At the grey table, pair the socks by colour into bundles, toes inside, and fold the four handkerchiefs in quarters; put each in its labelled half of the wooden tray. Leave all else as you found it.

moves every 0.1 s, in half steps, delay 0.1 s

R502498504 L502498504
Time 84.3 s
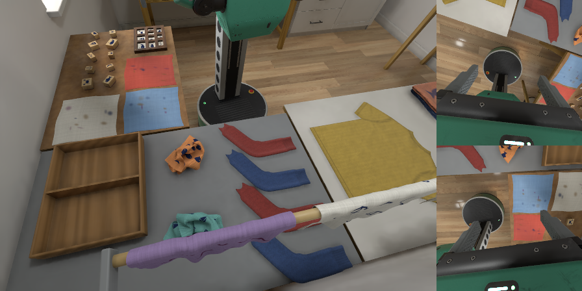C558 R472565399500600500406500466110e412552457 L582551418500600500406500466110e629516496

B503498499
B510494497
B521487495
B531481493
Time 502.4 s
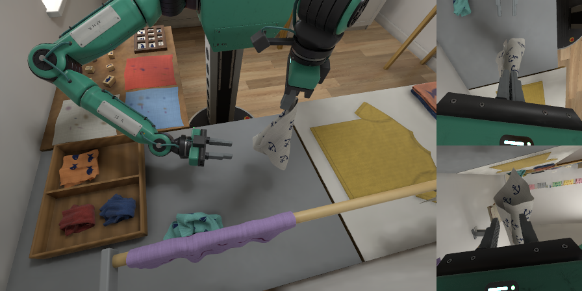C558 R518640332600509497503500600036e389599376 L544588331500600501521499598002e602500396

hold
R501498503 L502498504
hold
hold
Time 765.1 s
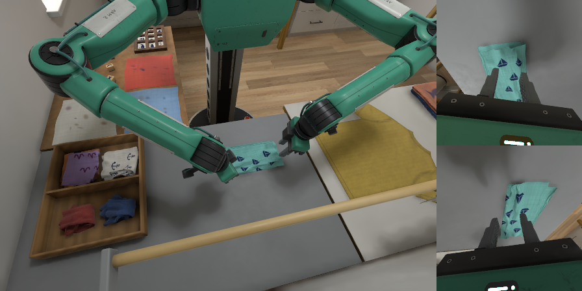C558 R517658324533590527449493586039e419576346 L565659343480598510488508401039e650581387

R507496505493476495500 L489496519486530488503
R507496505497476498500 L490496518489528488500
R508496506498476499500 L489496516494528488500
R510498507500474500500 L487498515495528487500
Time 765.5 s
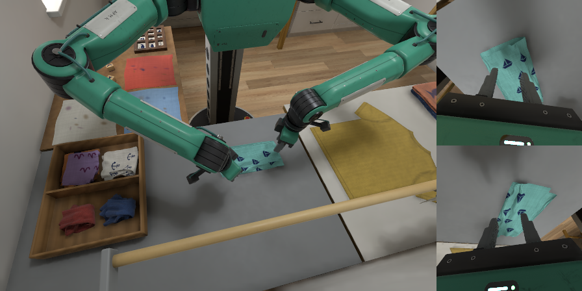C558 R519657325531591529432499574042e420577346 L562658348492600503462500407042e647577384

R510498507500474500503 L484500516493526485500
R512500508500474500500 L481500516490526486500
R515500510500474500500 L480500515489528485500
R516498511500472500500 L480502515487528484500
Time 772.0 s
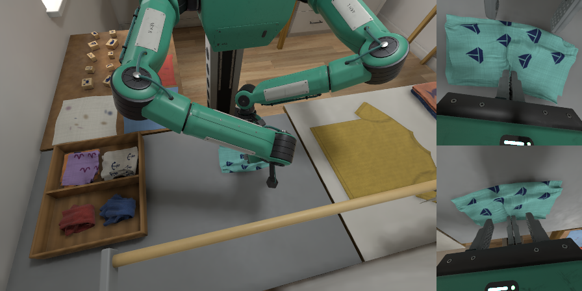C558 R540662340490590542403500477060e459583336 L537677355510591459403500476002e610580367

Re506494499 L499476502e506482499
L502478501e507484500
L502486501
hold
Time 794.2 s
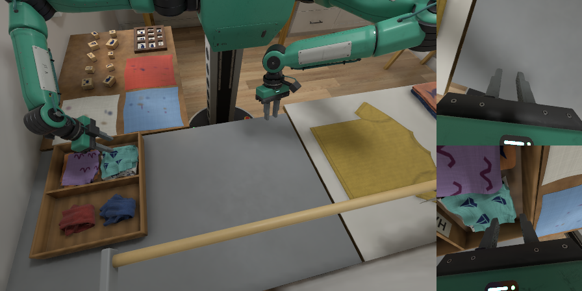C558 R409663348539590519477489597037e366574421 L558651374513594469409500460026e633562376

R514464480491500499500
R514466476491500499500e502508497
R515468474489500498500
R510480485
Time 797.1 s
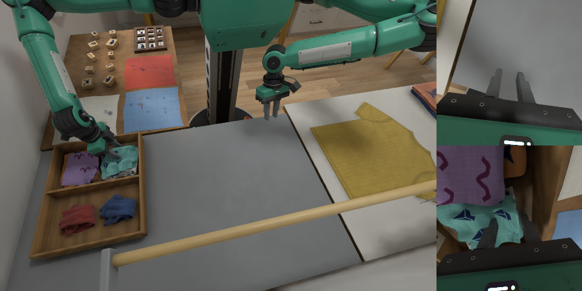C558 R411676348525597507477499597042e367574419 L558651374513594469409500460026e633562376

R501498498
R501498498500500500496
R502496497
R502496497499500502496
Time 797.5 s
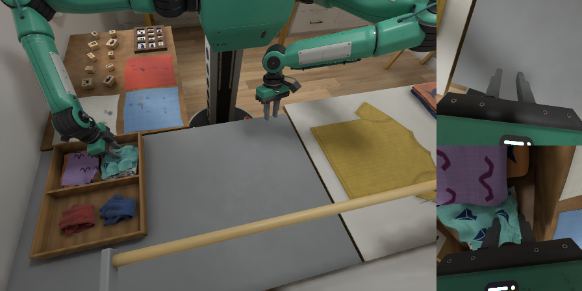C558 R411676347525597507476499597033e367574418 L558651374513594469409500460026e633562376

hold
R503498499500500500497
R504498498
R502498497
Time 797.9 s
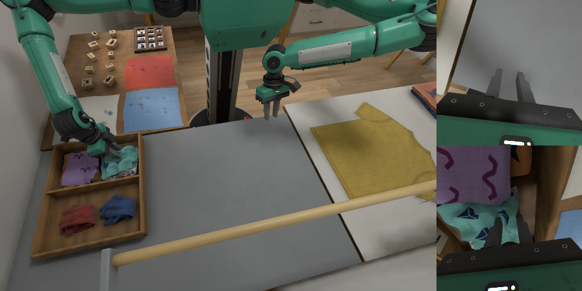C558 R411676346525597507477499597026e367574417 L558651374513594469409500459026e633562376

hold
hold
hold
R502496501500500500496
R501496498500500500492
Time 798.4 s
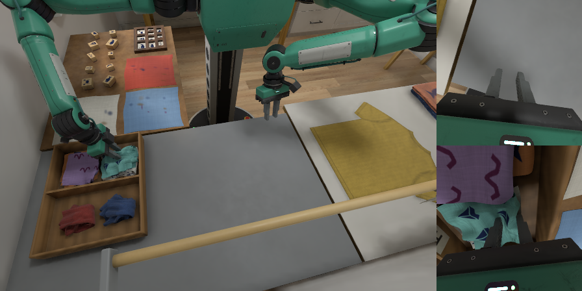C558 R411676346525597507477499597026e367574417 L558651374513594469409500459026e633562376

R502498497
R501498498500500500497
R501498498
R503498499498500499496
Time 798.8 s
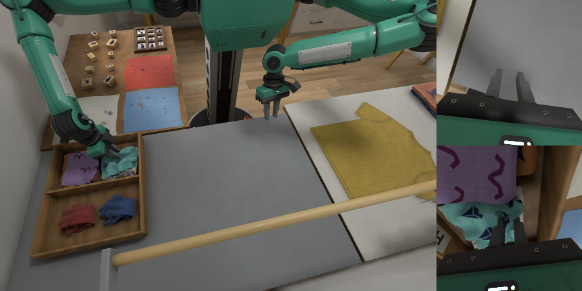C558 R411676345525597507476499597015e367574416 L558651374513594469409500460026e633562376

R503498499
R503496499500500500497
R502496497
R502498497
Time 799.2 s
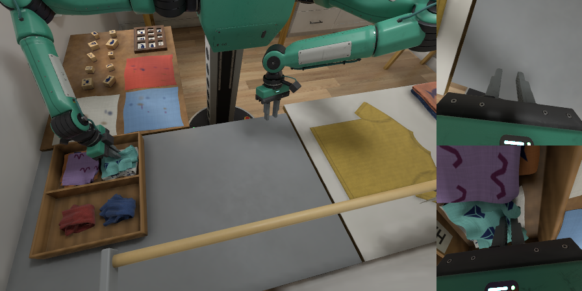C558 R411676344525597507476500597008e367574416 L558651374513594469409500460026e633562376

hold
hold
R501498503499500502495
hold
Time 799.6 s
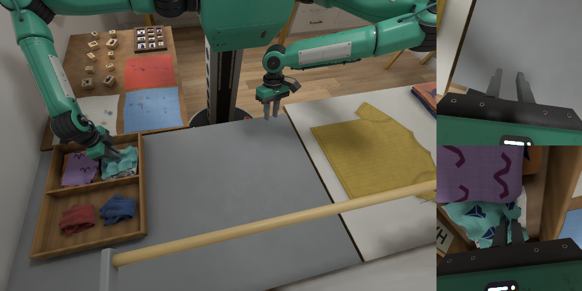C558 R412676344525597507476500597004e367574415 L558651374513594469409500459026e633562376

R503498502500500500500
hold
R501496503
hold
hold
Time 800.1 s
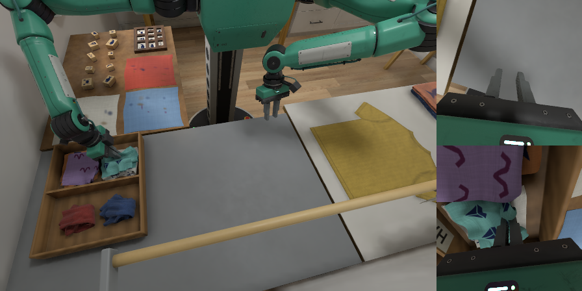C558 R412676344525597506476500597004e367574415 L558651374513594469409500460026e633562376

hold
R502490501
R502484501
R503480499
R501478498
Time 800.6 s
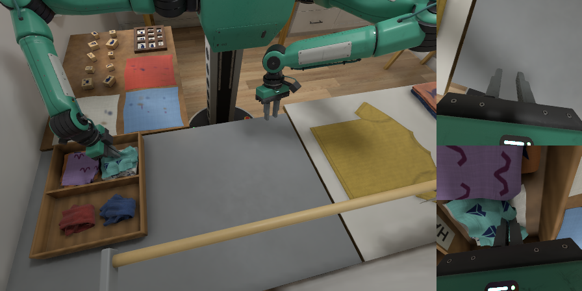C558 R412674344525597506476500597004e367574416 L558651374513594469409500460026e633562376

R501476498
R502476497
R502472497
R502470494
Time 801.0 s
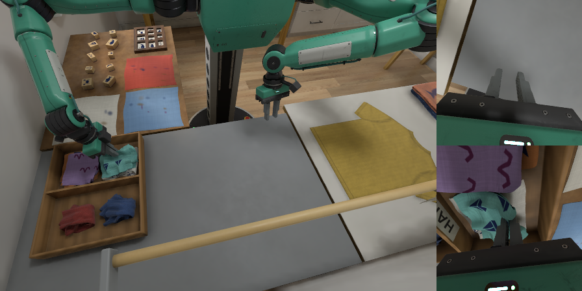C558 R412669343525597506476500597004e367574417 L558651374513594469409500460026e633562376

R502468494
R502468494
R502480497
hold
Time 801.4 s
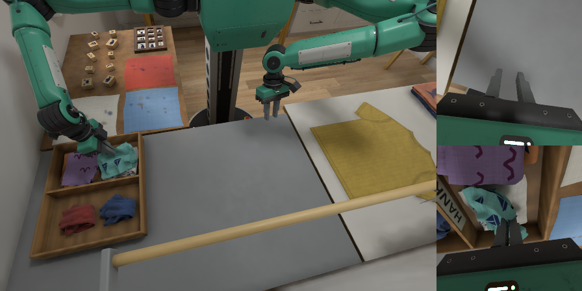C558 R412664341525597506476500597004e367574419 L558651374513594469409500459026e633562376

R502496501
hold
R501496503
R500484500
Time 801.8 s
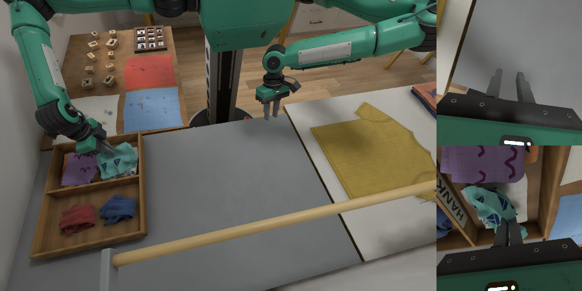C558 R412662341525597507476500597004e367574419 L558651374513594469409500459026e633562376

R502468497
R503464492e500508500 Le501500498
R504466491
R504468488
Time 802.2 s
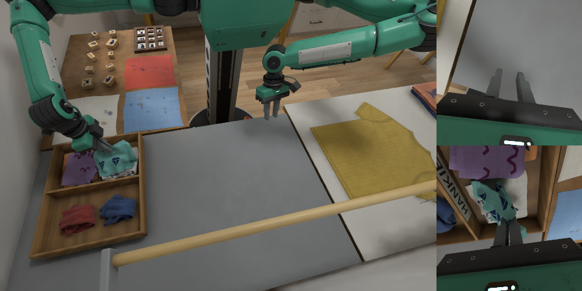C558 R412656339525597506476500597004e366574420 L558651374513594469409500460026e633562376

R504472488
R506470485
R505472482
R505474479
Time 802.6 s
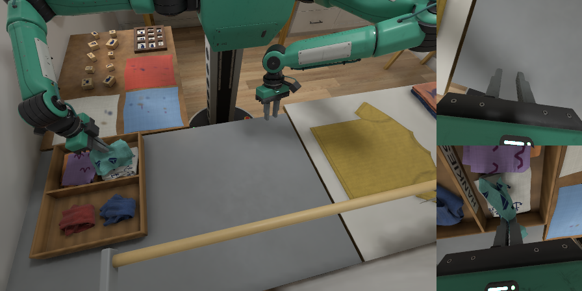C558 R413650336525597507476499597004e367574418 L558651374513594469409500459026e633562376

R506474477
R508476474
R508480474
R504488483
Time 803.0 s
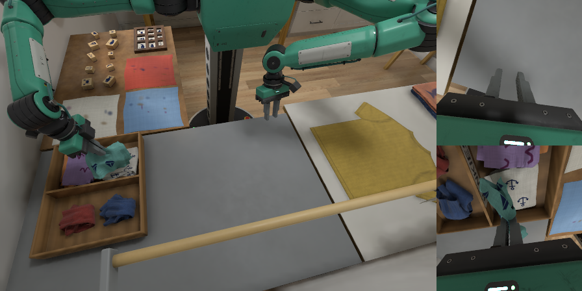C558 R414645330525597507476500597004e368574413 L558651374513594469409500459026e633562376

R502494497
hold
hold
hold
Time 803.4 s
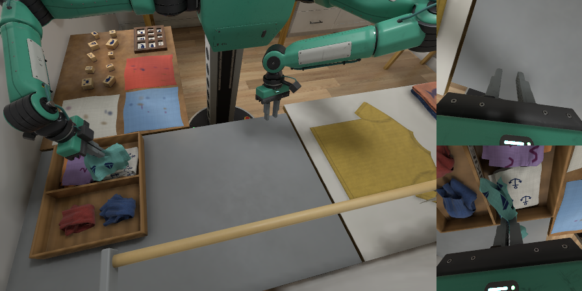C558 R414644328525597506476500597004e368574411 L558651374513594469409500460026e633562376

hold
hold
hold
hold
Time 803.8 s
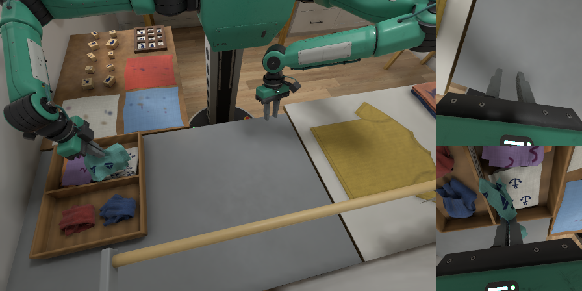C558 R414644328525597506476500597004e368574411 L558651374513594469409500460026e633562376

hold
hold
hold
hold
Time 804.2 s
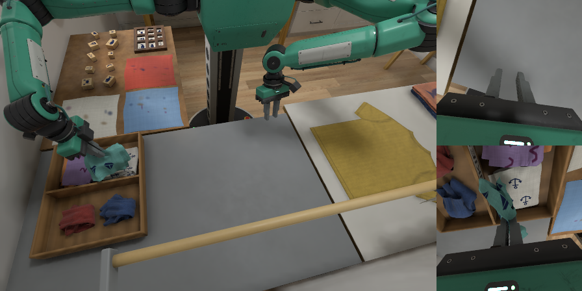C558 R414644328525597506476500597004e368574411 L558651374513594469409500460026e633562376

hold
hold
R504484491
R506472477
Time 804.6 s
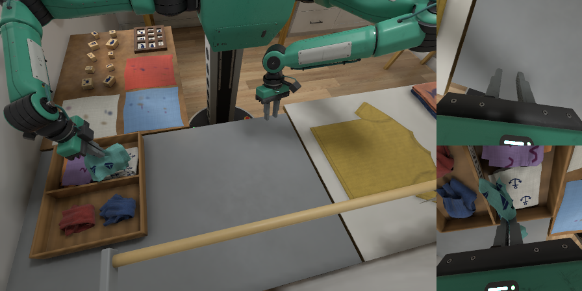C558 R414644328525597507476499597004e368574411 L558651374513594469409500460026e633562376

R508472471
R509478470
R509486465
R510492461
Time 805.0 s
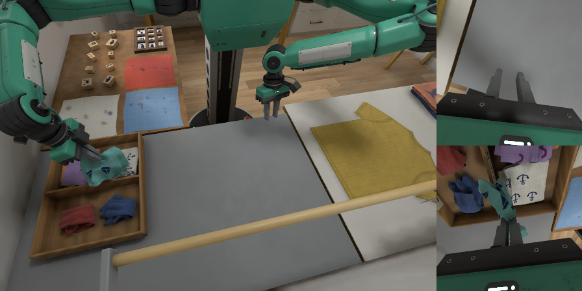C558 R416639321525597507476499597004e370573406 L558651374513594469409500459026e633562376

R511496459
R512498457
R511498459
R509498465
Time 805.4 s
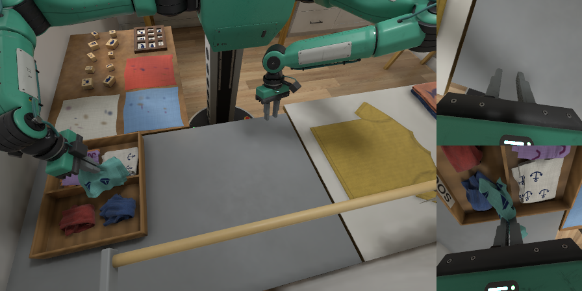C558 R419639312525597507476499597004e373572397 L558651374513594469409500459026e633562376

R507504476
R505510482
R504516488
R503522492
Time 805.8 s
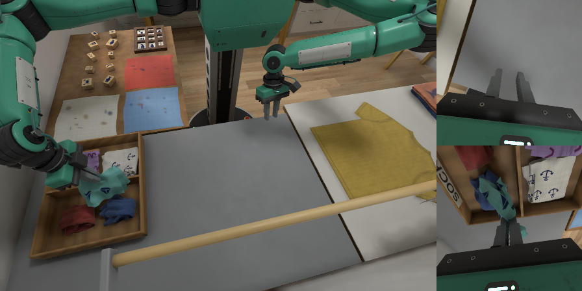C558 R420641306525597507476500597004e376572390 L558651374513594469409500460026e633562376

R503522499
R501516506
R498516513
R498516518
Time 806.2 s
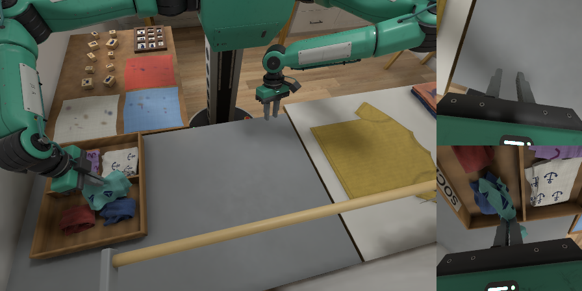C558 R420646306525597507476500597004e376573389 L558651374513594469409500460026e633562376

R496514524
R496514527
R498508520
hold
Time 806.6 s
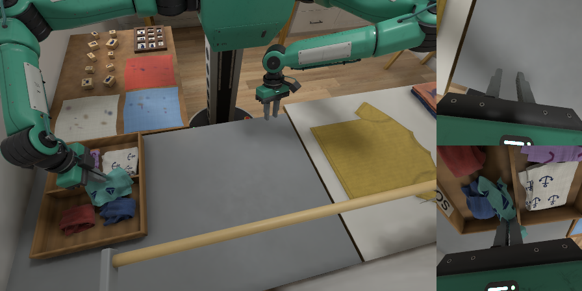C558 R419650310525597506476500597004e375573392 L558651374513594469409500460026e633562376

hold
hold
hold
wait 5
R499506512
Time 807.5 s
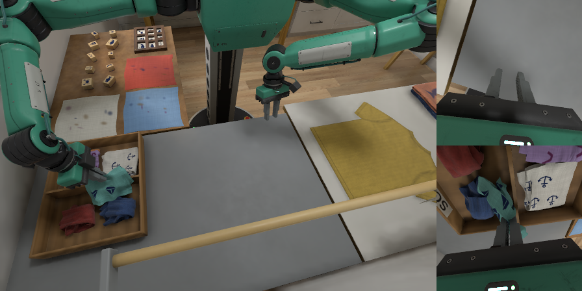C558 R419650310525597507476500597004e374574393 L558651374513594469409500460026e633562376

R497514522
R496516527
R496516527
R496516527
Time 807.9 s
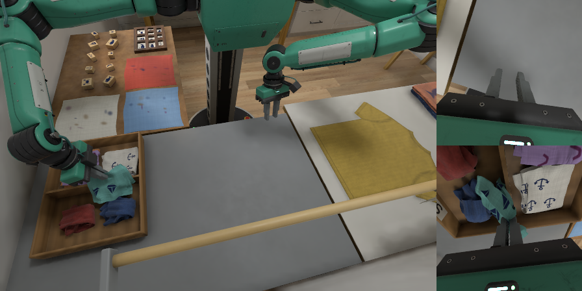C558 R418652313525597506476500597004e373574396 L558651374513594469409500460026e633562376

R496516527
R496516527
R495518525
R495518525
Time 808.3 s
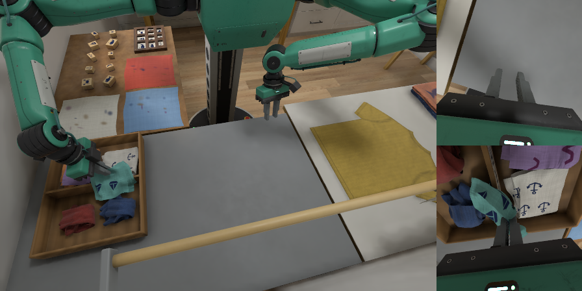C558 R417657319525597506476500597004e372574400 L558651374513594469409500460026e633562376

R497516525
R497514525
R496514527
R496516527
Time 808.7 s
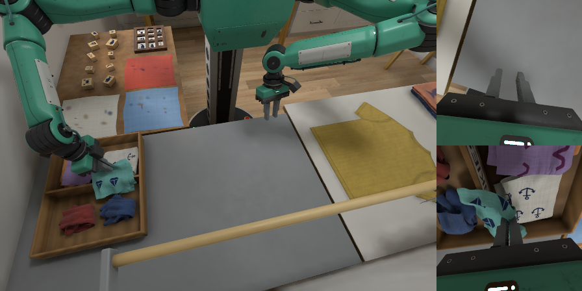C558 R415661324525597506476500597004e370574403 L558651374513594469409500460026e633562376

R497514525
R497512522
R497512522
R496512524
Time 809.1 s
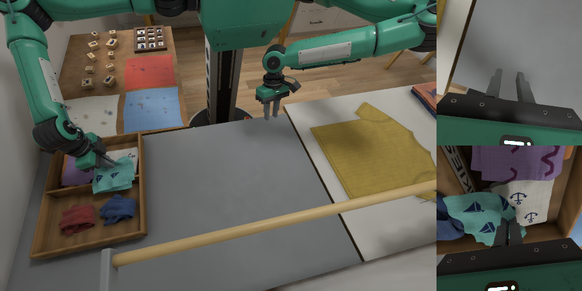C558 R414665329525597506476500597004e369574406 L558651374513594469409500460026e633562376

R497512522
hold
R501500506
hold
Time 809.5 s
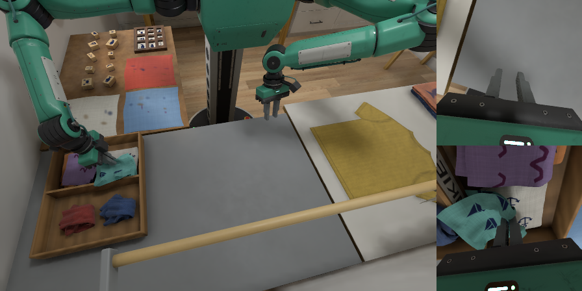C558 R413668333525597506476500597004e369574409 L558651374513594469409500460026e633562376

hold
hold
hold
R499500509
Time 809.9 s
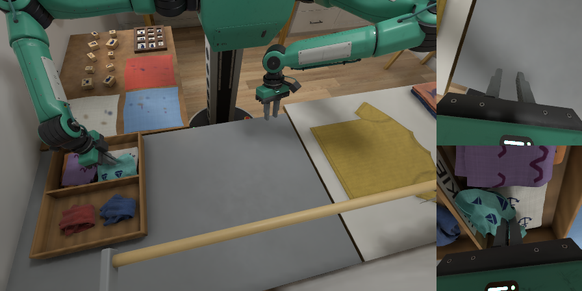C558 R413668333525597506476500597004e369574409 L558651374513594469409500459026e633562376

R497506515
R496508519
R496508519
R498508518
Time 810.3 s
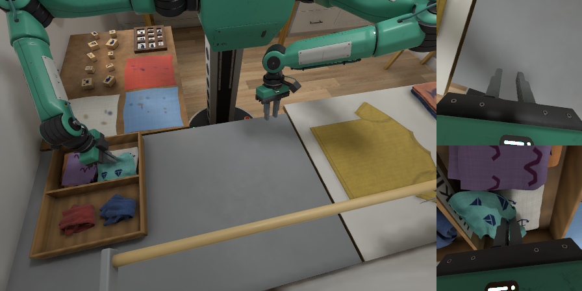C558 R413669335525597506476500597004e368574411 L558651374513594469409500459026e633562376

R499506516
R498504518
R498504518
R497504515
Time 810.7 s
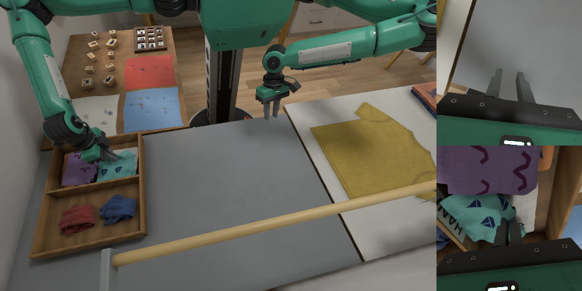C558 R412671339525597506476500597004e368574413 L558651374513594469409500460026e633562376

R497504515
R497504515
R497502515e500504507
Re499506504
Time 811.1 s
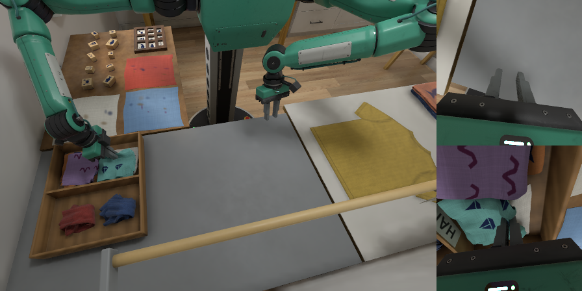C558 R411673342525597506476500597004e367573415 L558651374513594469409500460026e633562376

hold
hold
R503498502
R502498504500500500510
R500498507500500500508
